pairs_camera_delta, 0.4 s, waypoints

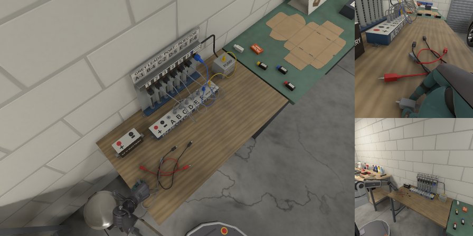R -200 346 1120, -25 -4 97, 87 -45 20, 0, tips 17 35 121, 16 64 122, 7 32 70, -8 28 65, -17 30 57. Base. Camera 1949, -2 -43 -90

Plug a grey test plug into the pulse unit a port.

position x=-1 y=-1 z=-2 rotation rx=-0.1 ry=-0.1 rz=+0.0 grip=+11 thumb thumb_x=-2 thumb_y=-10 thumb_z=+2 index index_x=-1 index_y=+10 index_z=+1 middle middle_x=-1 middle_y=+4 middle_z=+17 ring ring_x=-1 ring_y=+3 ring_z=+13 little little_x=-1 little_y=+2 little_z=+14 | base forward=+0 left=+0 turn_left=+0.0
